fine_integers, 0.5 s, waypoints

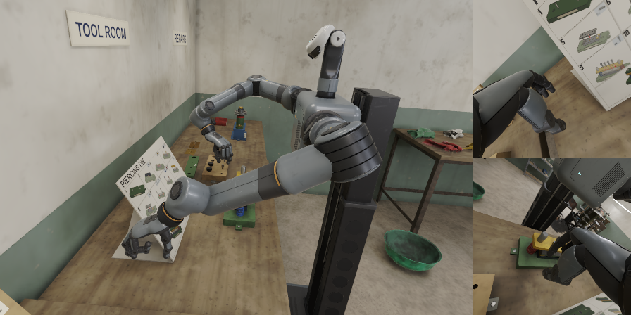R 410 -144 150, -8 4 -100, -88 46 9, 14, tips 17 25 123, 25 68 125, 6 43 75, -13 41 66. L 520 420 113, 0 0 -100, -100 -4 0, 65, tips 17 -6 123, 27 -87 125, 6 -87 125, -13 -40 66. Base. Camera 272 976 633, 6 -92 -38, -99 -9 6
40977,-14353,15009,15980,-26435,-1245,1419,1697,2505,12330,2543,6807,12493,560,4341,7515,-1314,4062,6648,52030,42039,11303,-22593,21759,9,6500,1701,-581,12344,2726,-8735,12481,560,-8726,12476,-1311,-4021,6636,0,0,0

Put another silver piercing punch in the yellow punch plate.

43045,-29469,9529,16086,-26399,-1197,1426,1706,2493,12330,2515,6816,12491,560,4344,7439,-1336,4072,6598,52004,42025,11305,-22594,21757,15,6498,1694,-594,12346,2743,-8715,12482,560,-8805,12412,-1328,-4019,6647,-5,0,-4
